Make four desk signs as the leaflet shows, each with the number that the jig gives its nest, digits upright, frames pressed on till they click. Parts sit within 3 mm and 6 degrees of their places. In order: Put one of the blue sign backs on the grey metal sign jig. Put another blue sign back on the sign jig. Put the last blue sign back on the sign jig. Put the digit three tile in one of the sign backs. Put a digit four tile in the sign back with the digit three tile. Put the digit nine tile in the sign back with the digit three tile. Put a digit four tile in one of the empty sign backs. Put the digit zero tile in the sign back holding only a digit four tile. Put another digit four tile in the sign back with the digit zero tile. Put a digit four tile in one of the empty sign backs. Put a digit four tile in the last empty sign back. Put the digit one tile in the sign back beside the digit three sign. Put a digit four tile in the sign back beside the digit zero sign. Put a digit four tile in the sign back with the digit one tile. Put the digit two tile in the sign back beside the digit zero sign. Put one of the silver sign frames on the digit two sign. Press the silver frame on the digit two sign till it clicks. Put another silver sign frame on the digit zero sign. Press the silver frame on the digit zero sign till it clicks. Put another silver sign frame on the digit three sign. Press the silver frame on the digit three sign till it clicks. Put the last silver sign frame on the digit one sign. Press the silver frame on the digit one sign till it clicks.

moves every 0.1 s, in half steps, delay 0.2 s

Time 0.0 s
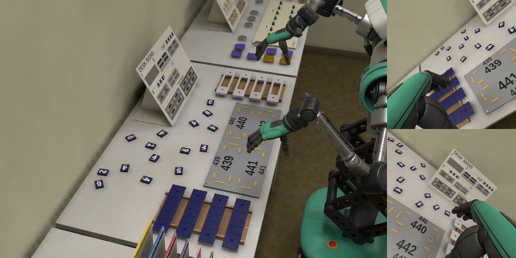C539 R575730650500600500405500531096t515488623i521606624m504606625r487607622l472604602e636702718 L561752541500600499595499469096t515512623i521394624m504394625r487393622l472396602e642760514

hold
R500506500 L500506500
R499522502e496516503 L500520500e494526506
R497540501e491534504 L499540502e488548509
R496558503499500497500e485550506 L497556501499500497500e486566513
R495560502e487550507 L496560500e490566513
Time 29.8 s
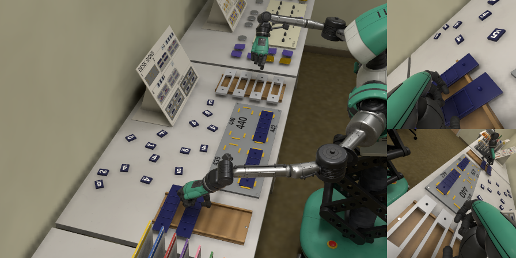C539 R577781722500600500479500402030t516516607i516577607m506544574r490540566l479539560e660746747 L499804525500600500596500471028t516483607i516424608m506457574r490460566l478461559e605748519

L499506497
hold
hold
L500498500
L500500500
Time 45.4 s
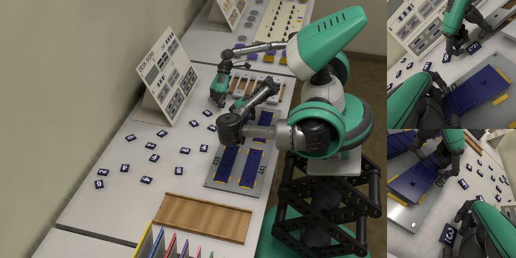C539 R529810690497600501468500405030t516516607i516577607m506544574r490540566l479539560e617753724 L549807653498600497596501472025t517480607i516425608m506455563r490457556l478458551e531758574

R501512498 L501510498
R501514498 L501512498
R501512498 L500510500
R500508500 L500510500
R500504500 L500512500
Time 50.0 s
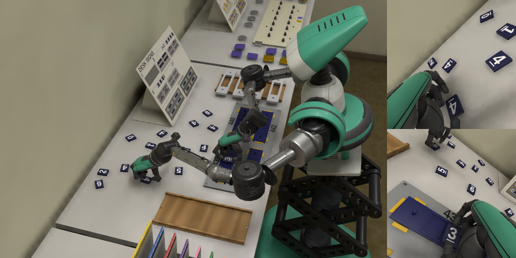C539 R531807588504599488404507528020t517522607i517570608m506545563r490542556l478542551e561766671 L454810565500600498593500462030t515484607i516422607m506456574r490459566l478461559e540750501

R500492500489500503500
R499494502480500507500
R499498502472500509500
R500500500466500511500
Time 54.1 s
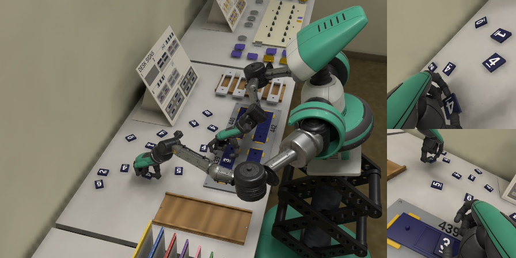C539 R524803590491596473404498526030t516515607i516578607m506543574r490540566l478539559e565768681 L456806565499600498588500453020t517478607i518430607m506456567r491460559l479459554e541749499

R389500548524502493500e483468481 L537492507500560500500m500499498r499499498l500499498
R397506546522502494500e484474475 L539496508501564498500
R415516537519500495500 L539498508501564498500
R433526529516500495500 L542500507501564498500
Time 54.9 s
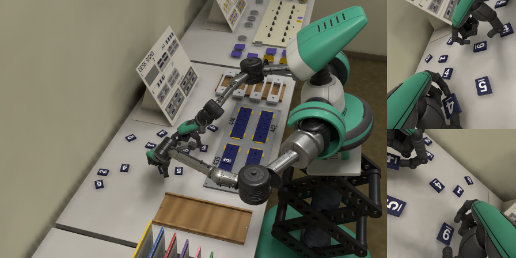C539 R490807607501600499404501528030t516515607i516578607m506543574r490540566l479539559e560759674 L470802568498600500527500404021t517478607i518430607m506455563r490458556l478458551e543750497

R500502500 L520500504499530497500
R500500500 L513500501501522498500e493496508
L509500500500512500500
L503498502500506500500
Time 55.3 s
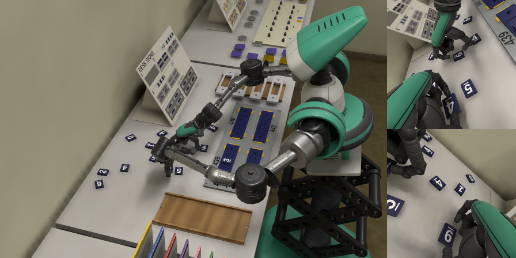C539 R489810608500600499404500529030t516515607i516578607m506543574r490540566l479539559e560760673 L476802569499600500498500400021t517478607i518430607m506455563r490458556l478458551e541751499

hold
hold
hold
R501506498
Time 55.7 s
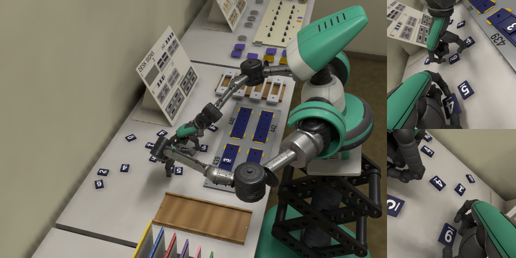C539 R489810608500600499404500529030t516515607i516578607m506543574r490540566l479539559e560760673 L477802569500600500492500400021t517478607i518430607m506455563r490458556l478458551e541750500

R500512496
R500516496500498500500
R499512497
R500508500
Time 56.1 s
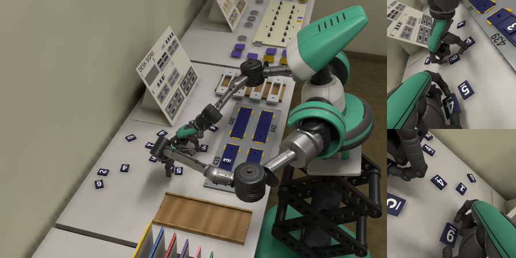C539 R489812607500600499404500529030t516515607i516578607m506543574r490540566l479539559e560761673 L477802569500600500492500400021t517478607i518430607m506455563r490458556l478458551e541750500

Li501508498r500499500
hold
hold
Rt501505499i501495500
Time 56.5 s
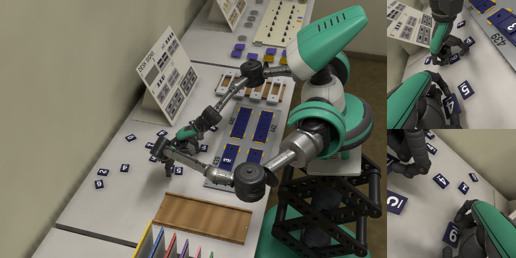C539 R489813607500600499404500528030t516515607i516578607m506543574r490540566l479539559e560761673 L477802569500600500492500400021t517478607i518430608m506455563r490458556l478458551e541750500

hold
Ri500495500
Rt500504500i500495500
Rt500503500i500495500
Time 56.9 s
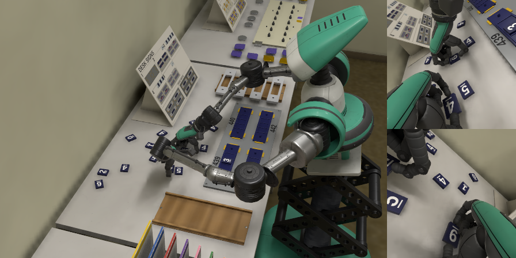C539 R489813607500600499404500528024t516519606i517573607m506543574r490540566l479539559e560761673 L477802569500600500492500400021t517478607i518430608m506455563r490457556l478458551e541750500

Rt500501500i500498500
Ri500498499m500500499
Rt500504499i501495498m500500497r500500497l500500498
Rt500506498i501493497l501500497
Rm500500497r500500497
R500492500t501508498i502491498m500500497r500500497l501501498
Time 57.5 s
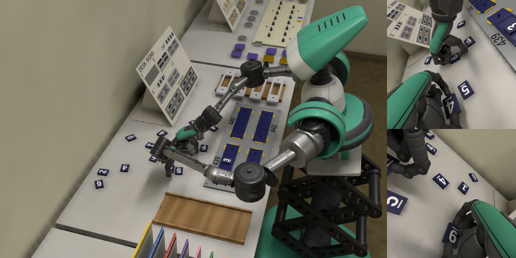C539 R489813607500600499404500528021t516521607i517570607m506543573r490540565l479539559e560761673 L477802569500600500492500400021t517478607i518430608m506455563r490457556l478458551e541750500

R500480500m500500497r500500497l500500498
R504468500500492500500i501491497m500500497r500500497l500500498
R513464498500478500500m500500497r500500497l500500498e502480526
R520468497498464499500e506480538
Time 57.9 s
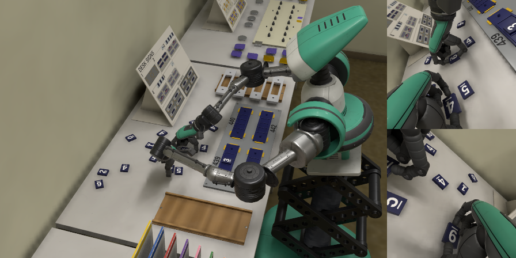C539 R489812607500600499404500528020t517522607i518570608m506544569r490540561l479540555e560761673 L477802569500600500492500400021t517478607i518430608m506455563r490457556l478458551e541750500

R525476496498452499500t500508497m500500497r500501498l500501498
R529482493497442496500
R532486492497434496500
R534488492497430496500m500501498r499501498l500501498
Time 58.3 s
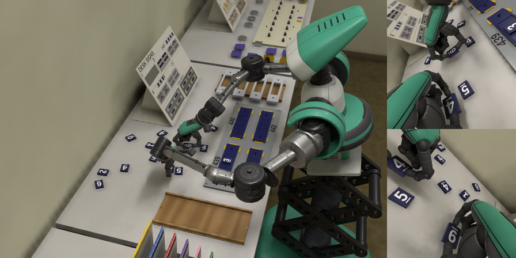C539 R492806606500600499400500506020t517522607i517570608m506544566r491540558l479540553e562758679 L477802569500600500492500400021t517478607i518430608m506455563r490457556l478458551e541750500

R533490493497430496500e517494539
R534494492497430496500e515492531
R534494492497430496500r500502499
R534496492497430496500
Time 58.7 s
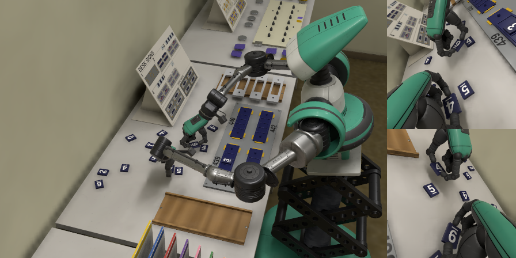C539 R499803605502600499408502461020t517522607i517570608m506544563r490541556l478542551e565757688 L477802569500600500492500400021t517478607i518430608m506455563r490457556l478458551e540751500

R536498493498430495500
R534498492498428495500
R534498492498428495500
R534498492498428495500
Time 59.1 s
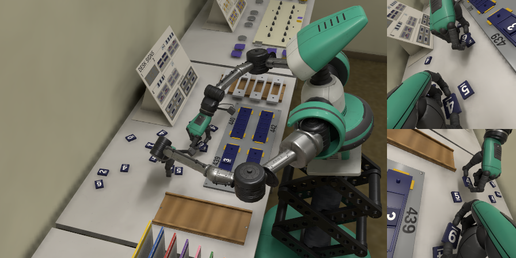C539 R505802603504600500437503423021t517522607i517570608m506545563r490543555l478542551e567757691 L477802569500600500492500400021t517478607i518430608m506455563r490457556l478458551e541750500

R534498492500430496500
R534498492502430497500
R534500492502430497500
R534500492501430498500e480498462
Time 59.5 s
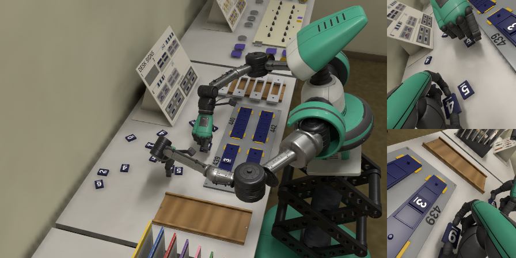C539 R512802601506600503481504402021t517522607i517570608m506545563r490543555l478542551e566759687 L477802569500600500492500400021t517478607i518430608m506455563r490457556l478458551e540750500

R534500492501430498500e481494460
R533500493502430497500e481492455
R533500493502430497500
R534502492504430497500
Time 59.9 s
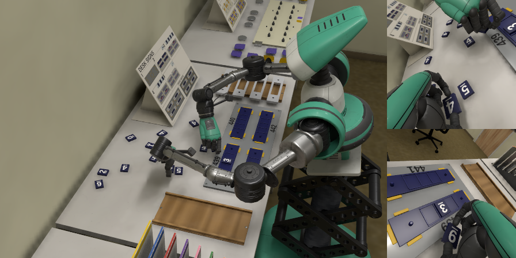C539 R519802600504600506528505404021t517522607i517570608m506545563r490543555l478542551e562760680 L477802569500600500492500400021t517478607i518430608m506455563r490457556l478458551e540751500

R534504492503430499500
R533504493503432499500
R531506494503436499500
R528508495503444499500e492490466
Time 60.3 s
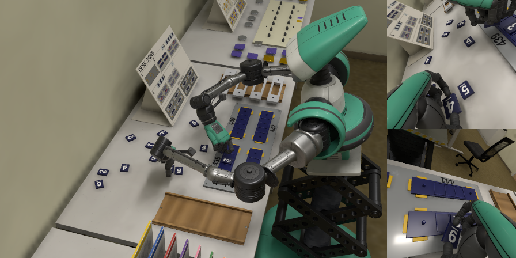C539 R526803598501600510570506429021t517522607i517570608m506545563r490543555l478542551e559759671 L477802569500600500492500400021t517478607i518430608m506455563r490457556l478458551e540750500

R524510495503454499500e492486473
R518512496503468499500e495484481
R511516497500480500500e497488489
R505516498500488500500e498492495
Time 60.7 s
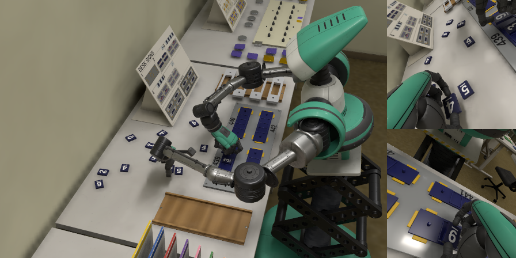C539 R531805597497599511592507462021t517522607i517570608m506545563r490543555l478542551e557757664 L477802569500600500492500400021t517478607i518430608m506455563r490457556l478458551e540751500

hold
hold
hold
hold
